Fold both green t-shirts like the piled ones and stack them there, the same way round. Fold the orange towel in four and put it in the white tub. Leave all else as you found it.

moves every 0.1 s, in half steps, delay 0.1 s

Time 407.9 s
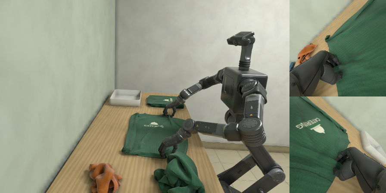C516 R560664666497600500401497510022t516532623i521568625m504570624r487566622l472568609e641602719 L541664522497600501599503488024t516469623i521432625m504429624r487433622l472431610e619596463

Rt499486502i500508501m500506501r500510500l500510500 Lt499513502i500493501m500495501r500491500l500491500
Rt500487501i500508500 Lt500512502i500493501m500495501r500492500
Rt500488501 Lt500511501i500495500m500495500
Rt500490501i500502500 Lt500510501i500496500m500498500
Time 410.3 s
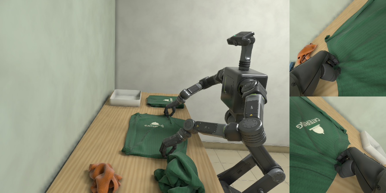C516 R560664666497600500401497510000t516545620i520560624m505561624r487559622l472561609e641602719 L541664522497600501599503488000t516454620i521439624m504439623r487440622l472437610e619596463

Rm500490496r500498500l500498500 Lt503477487i499518493m500508497r500502500l500502500
Rt503525486i498482493r500498500l500498500
Ri498481492m500489496r500498500l500498500 Lt503477487m501509497r500502500l500502500
Rr500498500 Li500519493
hold
Rt504526485l500499500 Lt504476486
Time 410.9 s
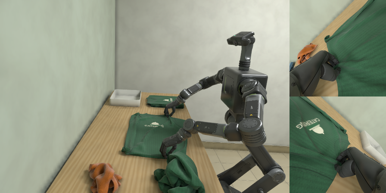C516 R560664666497600500401497510000t516545621i521560625m503560625r487556622l472558609e641602719 L541664522497600501599503488000t516454620i520439624m504440624r487442622l472441610e619596463

Rr500499500 Li500519493r500501500
Ri499480492
Rm501489496 Lt504475486
Li500520492m500509497l500501500
Rt504527485r500499499l500499500
R499496502r500498499 L501496498r500501500
R497484501 L499484497
R495472502m501489495 L496472499t504474485m501509496l500501500
R496466501t504527484i499479491 L496466499r500501500
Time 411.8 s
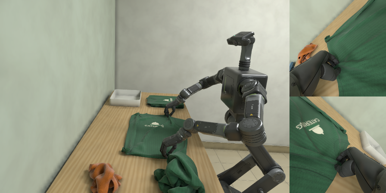C516 R559663667497600500401497510000t516546621i520560625m503559625r487554621l472556609e641602719 L541663522497600501599503488000t516454621i520439625m504440624r487444622l472442610e619596462

R489458502 L494458498
R478446503 L486446497499498502500i499521492
R471436505499498502500 L480436497501498503500
R469436504i504479492 L477436498i500521492m500510496
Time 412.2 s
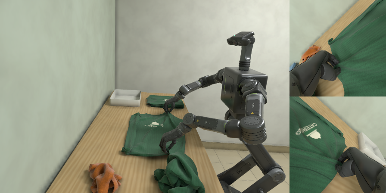C516 R557654667497600500401497510000t514546621i516560625m503559625r487554621l472556609e640599720 L539654521496600500599504488000t516454621i520439625m504440624r487444622l472443610e619593462

R468434506501498503500 L477434498499498502500
R468434506501498503500 L477434498499498504500r500501500
R468434506501498504500m501489495l500499500 L477434498t503473485i499521491l501501500
R471436505t504528484 L478436496501498503500
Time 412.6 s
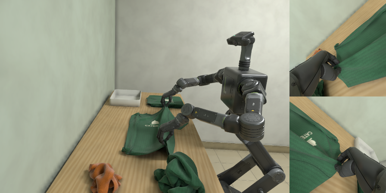C516 R550640668495600501400495509000t516546621i518560625m503559625r487554621l472556609e635597720 L534640521495600500599505489000t517454621i522439625m504441624r487444622l472443610e617589462

R471436505499500504500 L480436497501498503500
R470434507499498504500i501478491 L480434497501498503500
R469434504r500499500 L477432498501500504500
R469434504501498503500m502488495 L477434498t502473484r500501500e481480506
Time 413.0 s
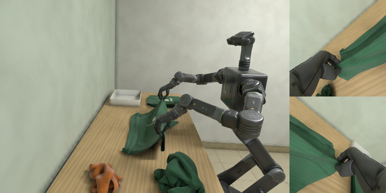C516 R543627669492600500401492507000t515546621i518560625m503559625r487554621l472555609e631595719 L529627520493600501599507491000t518454621i524439625m503441625r487445622l473443610e614587462

R475432504 L484432497499498502500
R486424504501500504500e477476498 L494426498501498504500
R495420502501500504500 L500420500501498504500
R499420502501500504500 L504418499501498504500
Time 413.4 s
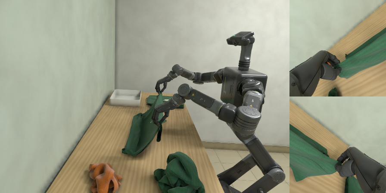C516 R538613670491600500401491506000t515546621i516560625m504559626r487553621l472555609e624592717 L526613520490600501599510492000t518454621i524439625m503441625r487445622l473443610e611583463

R497418501501500504500 L503416499501498504500
R497420501501498504500 L503420499499498504500
R496418501501498504500 L501420498499498504500
R496420501501500504500 L503420499501498504500
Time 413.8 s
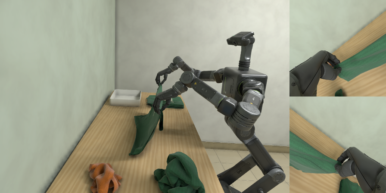C516 R537596670488599501401488506000t515546621i516560625m504559626r487553621l472555609e619587716 L526596520488599501599513493000t518454621i524439625m503441625r487445622l473444610e608578464

R497420501499500504500 L503418499e485470507
R497418501499500504500 L503418499501500504500
R497418503501500504500 L503418499501498504500
R497420501501498504500 L502420501501498504500
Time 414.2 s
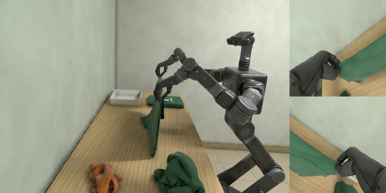C516 R535580670485599500401485506000t515546621i516560625m504559626r487553621l472555609e613581714 L526579519485599501599515494000t518454621i524439625m503441625r487445622l473444610e605573466

R504420499l501499500 L509420499
R517420500501500503500 L520420498499500502500
R525420500 L529418497
R530418500e493444495 L532420499
